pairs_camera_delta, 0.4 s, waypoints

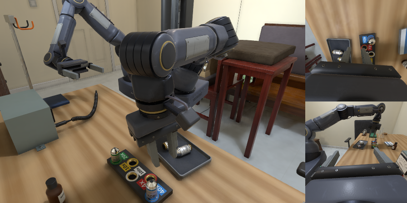R -244 -111 722, 83 30 -47, -55 32 -77, 110. L 25 117 406, 14 85 50, -87 35 -34, 33. Camera 370, -1 -89 -45

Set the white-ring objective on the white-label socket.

R: position x=+0 y=+0 z=+0 rotation rx=-0.1 ry=+0.0 rz=+0.0 | L: position x=+29 y=-20 z=+41 rotation rx=-4.9 ry=-34.3 rz=-29.9 grip=-4
